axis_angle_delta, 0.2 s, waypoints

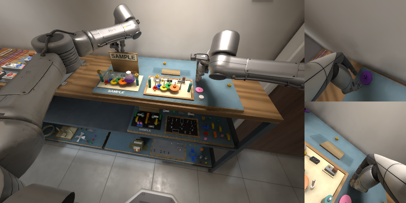R 672 -130 916, 0 0 -100, 100 3 0, 0, tips 17 40 134, 17 59 136, 7 47 74, -11 44 66. L 850 334 933, 0 0 -100, -50 -86 0, 11, tips 15 -31 135, 17 -70 136, 7 -47 80, -11 -44 71. Base. Camera 136 12 1295, 67 11 -74, 16 -99 0

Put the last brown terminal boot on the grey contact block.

right position: -0.3 2.1 3.0; rotation: 0.03 0.10 -0.99 0.5; thumb: 0.1 1.2 -0.4; index: 0.2 -1.3 -0.5; middle: 0.0 0.0 -0.2; ring: 0.0 0.1 -0.3
left position: 0.0 0.0 0.0; gripper: 1.1; thumb: 0.0 0.0 0.0; index: -0.1 -0.1 0.0; middle: 0.0 0.0 0.0; ring: 0.0 0.0 0.0
base: 0.0 0.0 0.0
